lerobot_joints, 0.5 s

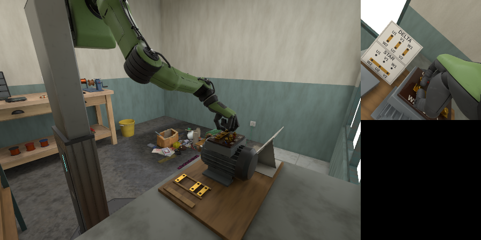R joints -16 45 91 -73 92, 333 -545 189, 0 -10 -99, 19 -98 10, 2, tips 18 35 105, 18 58 108, 7 44 64, -10 42 57. Torso joints 944. Base. Camera -271 -862 469, 68 66 -32, 70 -72 -1
{"j1.pos": -16.2, "j2.pos": 44.9, "j3.pos": 91.5, "j4.pos": -73.2, "j5.pos": 92.4, "grip.pos": 2, "thumb_x.pos": 17.9, "thumb_y.pos": 34.6, "thumb_z.pos": 105.3, "index_x.pos": 18.3, "index_y.pos": 58.5, "index_z.pos": 107.6, "middle_x.pos": 6.7, "middle_y.pos": 43.9, "middle_z.pos": 64.3, "ring_x.pos": -9.9, "ring_y.pos": 41.6, "ring_z.pos": 56.8, "t1.pos": 943.6, "forward.pos": 0.0, "left.pos": 0.0, "turn_left.pos": 0.0}

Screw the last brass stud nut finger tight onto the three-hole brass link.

{"j1.pos": 4.4, "j2.pos": 36.7, "j3.pos": 74.6, "j4.pos": -100.9, "j5.pos": 118.7, "grip.pos": 1, "thumb_x.pos": 18.4, "thumb_y.pos": 38.4, "thumb_z.pos": 103.3, "index_x.pos": 19.3, "index_y.pos": 51.6, "index_z.pos": 104.6, "middle_x.pos": 6.7, "middle_y.pos": 44.8, "middle_z.pos": 63.2, "ring_x.pos": -9.9, "ring_y.pos": 42.3, "ring_z.pos": 55.9, "t1.pos": 943.4, "forward.pos": 0.0, "left.pos": 0.0, "turn_left.pos": 0.0}
